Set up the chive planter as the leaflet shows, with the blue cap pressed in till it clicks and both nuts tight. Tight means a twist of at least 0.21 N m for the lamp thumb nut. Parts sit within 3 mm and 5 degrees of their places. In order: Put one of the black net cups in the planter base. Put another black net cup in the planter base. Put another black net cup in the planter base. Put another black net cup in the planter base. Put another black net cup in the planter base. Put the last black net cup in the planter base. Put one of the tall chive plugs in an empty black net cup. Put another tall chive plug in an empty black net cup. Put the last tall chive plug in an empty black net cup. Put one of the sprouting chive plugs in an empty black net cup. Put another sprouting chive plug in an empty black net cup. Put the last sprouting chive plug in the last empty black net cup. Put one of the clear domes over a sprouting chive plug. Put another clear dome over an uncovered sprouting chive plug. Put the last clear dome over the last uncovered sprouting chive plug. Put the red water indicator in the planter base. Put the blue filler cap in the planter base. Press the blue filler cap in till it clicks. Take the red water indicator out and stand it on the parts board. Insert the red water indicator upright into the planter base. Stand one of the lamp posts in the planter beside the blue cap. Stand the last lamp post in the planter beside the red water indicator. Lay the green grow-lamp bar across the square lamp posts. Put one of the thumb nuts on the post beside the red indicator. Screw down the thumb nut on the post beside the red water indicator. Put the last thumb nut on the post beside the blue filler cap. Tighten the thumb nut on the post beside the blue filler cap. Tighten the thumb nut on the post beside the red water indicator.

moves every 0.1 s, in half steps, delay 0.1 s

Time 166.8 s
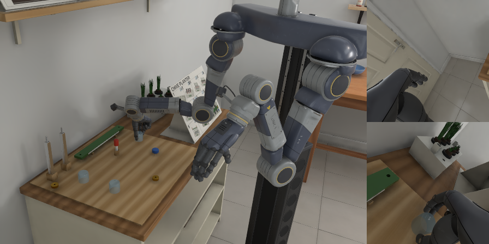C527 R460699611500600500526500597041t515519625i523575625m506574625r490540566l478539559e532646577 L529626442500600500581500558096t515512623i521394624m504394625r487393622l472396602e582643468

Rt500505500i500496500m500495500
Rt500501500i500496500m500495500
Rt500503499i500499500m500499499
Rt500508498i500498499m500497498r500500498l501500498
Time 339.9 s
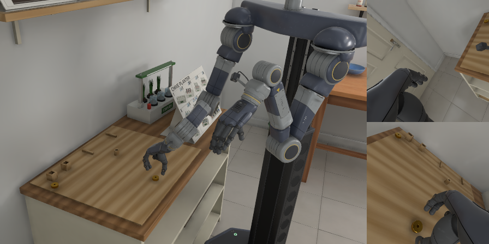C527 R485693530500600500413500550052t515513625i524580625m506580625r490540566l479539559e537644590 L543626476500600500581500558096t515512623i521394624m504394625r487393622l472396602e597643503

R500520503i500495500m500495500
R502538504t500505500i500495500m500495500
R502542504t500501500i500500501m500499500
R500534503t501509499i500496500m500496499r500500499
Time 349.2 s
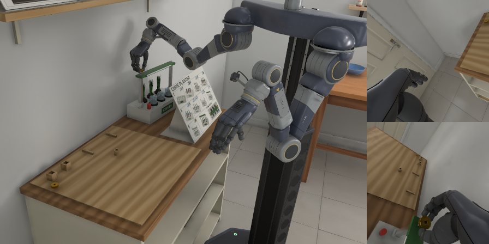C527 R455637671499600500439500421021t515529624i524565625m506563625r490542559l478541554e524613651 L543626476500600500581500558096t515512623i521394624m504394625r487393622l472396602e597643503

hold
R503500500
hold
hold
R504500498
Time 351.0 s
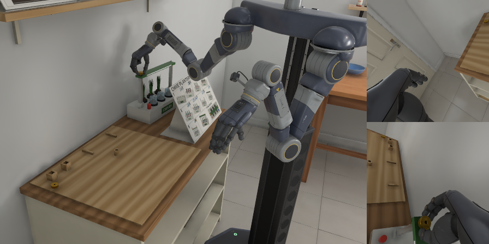C527 R455639671500600500403500475021t514529625i523565625m506563626r490542559l478541554e532629640 L543626476500600500581500558096t515512623i521394624m504394625r487393622l472396602e597643503

R501498498500608500500
R501498498500608500500i500497499e501524461
R503498500500608500500
R503498500500608500500t502505499
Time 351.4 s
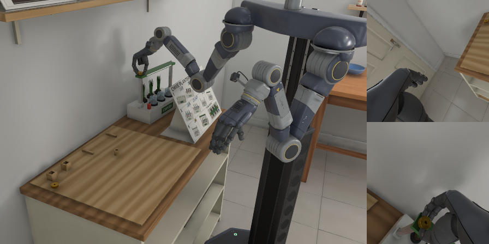C527 R455639671500600500416500555021t514528625i524565625m506563626r490542559l478541554e532635631 L543627476500600500581500558096t515512623i521394624m504394625r487393622l472396602e597643503

R501498498501608498500t502504499r500499501l501500501
R501498498501608498500i499498500m500499499
R501498498500610497500e433460494
R501498498500602497500t502506499
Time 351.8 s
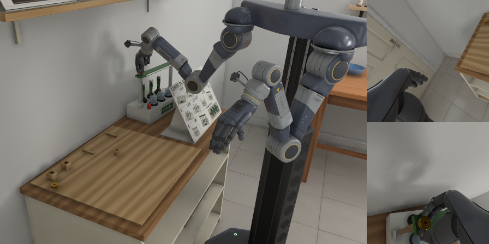C527 R455639671499600500484500599021t514528624i523565625m506563625r490541560l479541555e521630627 L543627476500600500581500558096t515512623i521394624m504394625r487393622l472396602e597643503

R503496500501562498500t503507498i500497499m500498499
R504496498501522498500m500497499r500501499l500500499
Rt502506499i500496499
Rt502506499
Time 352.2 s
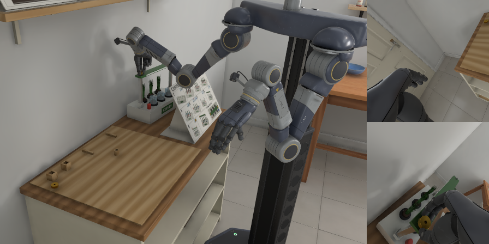C527 R455639671500600501523500597020t515529624i524565625m506563625r490542560l479541554e515626626 L543626476500600500581500558096t515512623i521394624m504394625r487393622l472396602e597643503

Rt502508498i499495499m500497499r500500499l500500499
Rr500500498
R501494498t501504499i499498499m500499499r500500499
R503490500500498500500t500499500i501500500m499500500r500500501l500500501
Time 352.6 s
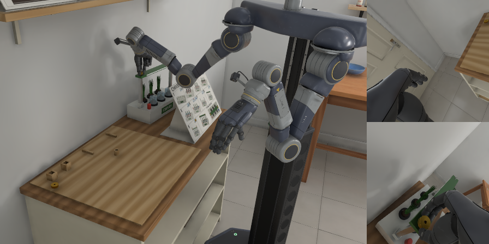C527 R455639671500600500522500597020t515529624i524565625m506563625r490542558l479541553e515626626 L543626476500600500581500558096t515512623i521394624m504394625r487393622l472396602e597643503

R503490500499474502500t500498500i500501500m500502500l500500501
R504492501499436502500t500497500i500503500m500503500
R506496502500410500500t500496500i500504500m500504500
R506498499500402500500i500504500m500504500e558532515
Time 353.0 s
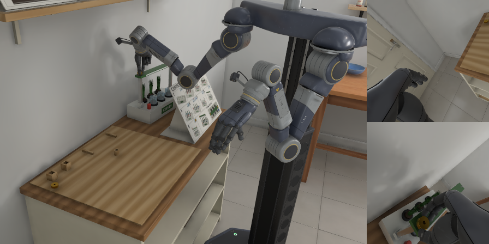C527 R455638671500600500490500599025t515526624i524567625m506565625r490542560l478541554e522631627 L543627476500600500581500558096t515512623i521394624m504394625r487393622l472396602e597643503

R504500498500402500500i500502500
R503500500500402500500m500502500r500500502l500500502
R503500500499400502500r500498503l501498503
R503498500499400502500r500498503
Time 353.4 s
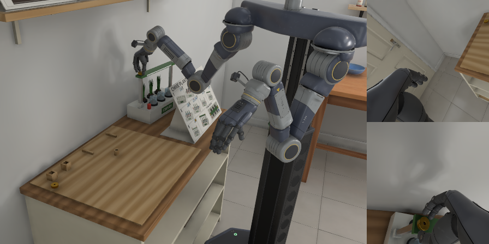C527 R455638671501600500424500565031t515524624i524570625m506569625r490542561l478540555e532634631 L543626476500600500581500558096t515512623i521394624m504394625r487393622l472396602e597643503

R504498501499402502500r500499503l501499503
R504498501499402502500l500500502e502470548
R503500500499400502500m501501500r500500502
R504500501498400499500r500500502l500500501
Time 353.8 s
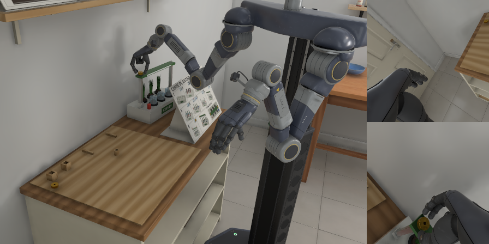C527 R455638671500600501400500495031t515524624i524570625m506569625r490540564l479539558e532629641 L543626476500600500581500558096t515512623i521394624m504394625r487393622l472396602e597643503

R504498501498402499500l500500501
R503496500499402502500
R501498498499402502500
R503498500500404500500
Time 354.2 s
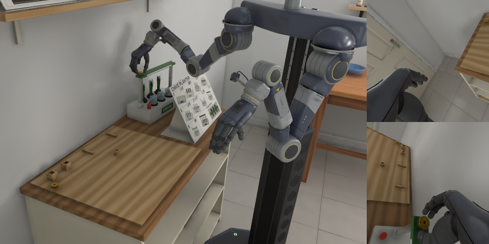C527 R455638671500600500431500428032t515524624i524570625m507570625r490540566l479539559e524613651 L543626476500600500581500558096t515512623i521394624m504394625r487393622l472396602e597643503

R506496499499424502500
R506496499499462502500
hold
hold
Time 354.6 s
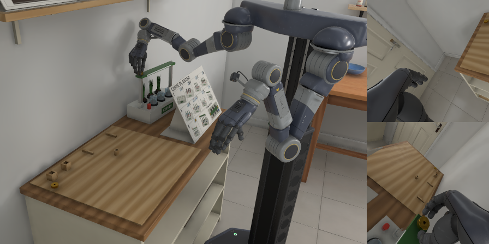C527 R455638671500600499469499405032t515524624i524570625m507570625r490540566l479539559e518602653 L543627476500600500581500558096t515512623i521394624m504394625r487393622l472396602e597643503

hold
hold
R503500500t500503500i500496500m500497500
R501502498500502500500t500505500i500495500m500495500
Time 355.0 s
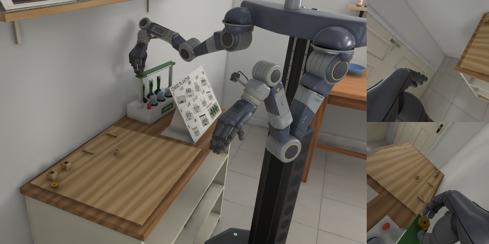C527 R455638671500600499469499405031t515524624i524569625m507570625r490540566l479539559e518602653 L543626476500600500581500558096t515512623i521394624m504394625r487393622l472396602e597643503

R502502497i500495500
R504502498500506500500t500501500i500499500m499500500
R504500498500526500500t501509498i499495499m499497499r500500499l500500499
R503500500500548500500t502519494i498491497m499492497r500500497l501500498
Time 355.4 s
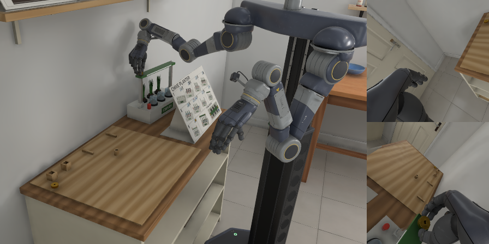C527 R455638671500600499460499408023t514528624i524565626m506566625r490540566l479539559e520606652 L543626476500600500581500558096t515512623i521394624m504394625r487393622l472396602e597643503

R503500500500574500500t503526491i498487496m500488495l501500497
R504498498500596500500t503523492r500500497
R504498498500604500500i498487496m500489496r500500497l501500497e549582459
R504498498500604500500t504521493i498488496m499490496
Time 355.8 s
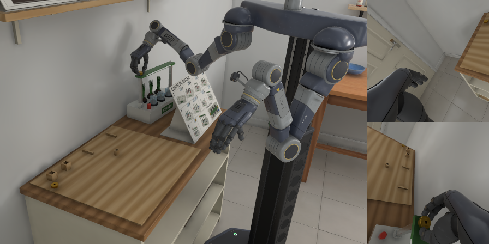C527 R455639671500600500412500453019t514530624i524564625m506565625r491540562l479539556e530623646 L543626476500600500581500558096t515512623i521394624m504394625r487393622l472396602e597643503

R504498498500604500500t504519494i498490497m499491497r500500497l500500498
R501498498500604500500t504517495i499491497m500492497r499500497l500500498
R501498498500606500500t503515496i499492498m500493498l500500498
R501498498500606500500t503514496m500494498r500501498l500501498
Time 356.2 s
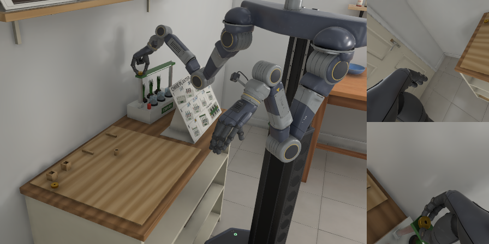C527 R455639671500600500405500531020t514529624i524564625m506564625r490540559l479539553e534634635 L543626476500600500581500558096t515512623i521394624m504394625r487393622l472396602e597643503

R501498498500604500500t503513496i498493498
R501498498501604498500t503512497m500495498r500501499l500501499e468494480
R501498498500606497500t502511497i499494498r499501499l500501499
R502498501500606497500
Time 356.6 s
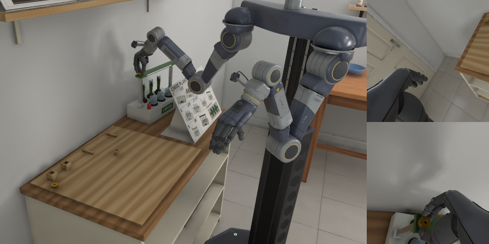C527 R455639671499600499457500590020t514529624i524564625m506564625r490541557l479540552e527634629 L543626476500600500581500558096t515512623i521394624m504394625r487393622l472396602e597643503

R502498501501606498500t502512497r500501499l500501499
R501498498501598498500t503513496r500501499l500501499
R502496497500560497500t503514496i499493498r500502499
R504496498500520497500m500494498
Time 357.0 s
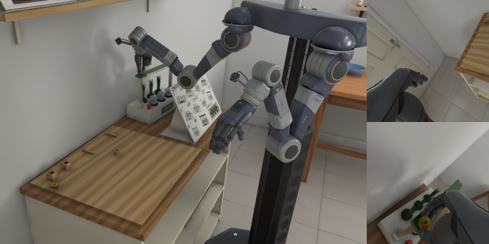C527 R455639671500600500521500598020t514529624i524564625m506565625r490542556l478542551e515626626 L543627476500600500581500558096t515512623i521394624m504394625r487393622l472396602e597643503

Rt503515496
R504496498500500500500i498492498
hold
Rt502511497i499494498m500495498
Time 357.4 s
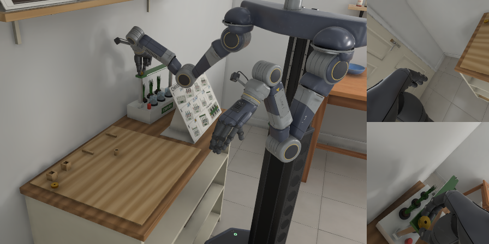C527 R455639671500600500522500597020t515529624i524564625m506565625r490543556l478542551e515626626 L543626476500600500581500558096t515512623i521394624m504394625r487393622l472396602e597643503

R503494500t501504499i500498499m500498499
R503492500500492500500t500499500i500501500m500501500e506500509
R503492500500456500500t500498500i500502500m500502500
R504496501500420500500t500497500i500503500m500503500
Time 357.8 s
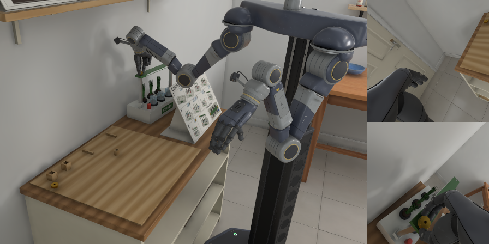C527 R454638671500600500508500600024t515527624i524566625m506566625r490543556l478542551e518628627 L543627476500600500581500558096t515512623i521394624m504394625r487393622l472396602e597643503

R506498499499404502500t500497500i500503500m500503500
R506498499499400502500
R504498501500400500500r500498502l500499502e549518518
R502500501500402500500m500501500r500499504l500499503
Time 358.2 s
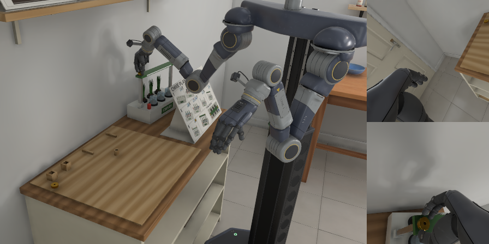C527 R455638671501600500437500578029t514525624i524569625m506569625r490543556l478541551e529634630 L543626476500600500581500558096t515512623i521394624m504394625r487393622l472396602e597643503

R502500501499402502500r500497504l501498506
R503500500499400502500i499501500r500499506l500500504
R503498500499400502500t501499500r500500504l500500502
R504498501499402502500r500500504l500500502
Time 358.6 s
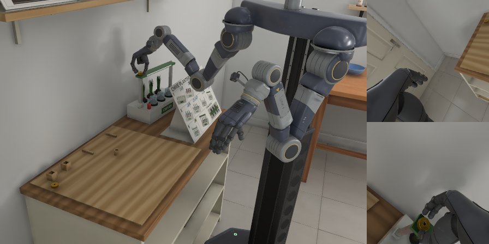C527 R455638671501600501401501513030t515524624i524570625m506570625r490541563l478540556e533632637 L543626476500600500581500558096t515512623i521394624m504394625r487393622l472396602e597643503

R504498501497402500500e489456553
R504498498497400500500r500500502
R504498501499400502500l501500501
R503498500499402502500r500500501l501500501
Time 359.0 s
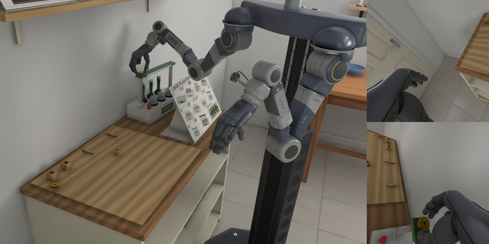C527 R455638671500600500419500441031t515524624i523570625m506570625r490541565l478540558e528620648 L543626476500600500581500558096t515512623i521394624m504394625r487393622l472396602e597643503

R503496500500404500500
R504496498500410500500l500499501
R504496498499442502500
R504496498499478502500
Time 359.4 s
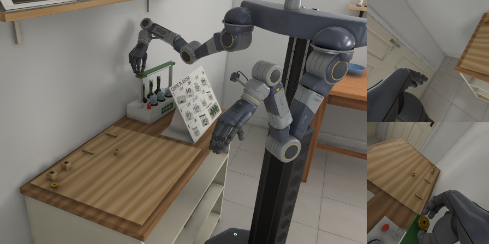C527 R455638671500600499468499405031t515524624i523570625m506570625r490540566l479539559e518603653 L543627476500600500581500558096t515512623i521394624m504394625r487393622l472396602e597643503

R506498499
hold
hold
hold
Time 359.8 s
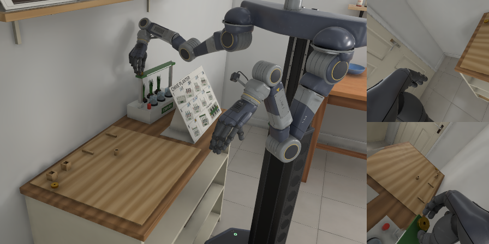C527 R455638671499600499470499405031t515524624i523570625m506570625r490540566l478539559e518602653 L543626476500600500581500558096t515512623i521394624m504394625r487393622l472396602e597643503

R503500500500502500500t500504500i500495500m500496500
R503502500
R503502500500504500500t500504500i500495500m500496500
R504502501500508500500t500504500m500497500
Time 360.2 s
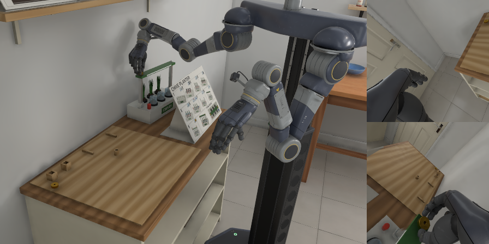C527 R455638671500600499468499405024t515527624i524566625m506566625r490540566l478539559e518603653 L543627476500600500581500558096t515512623i521394624m504394625r487393622l472396602e597643503

R504500501500524500500t500509498i500496499m500496499r500500499l500500499
R503500500500548500500t501514496i499493498m500494498r500500497l501500497
R503500500500574500500t502515495i499492497m500493497
R504500501500594500500t503516495i499490497m499491496r500500497l501501497
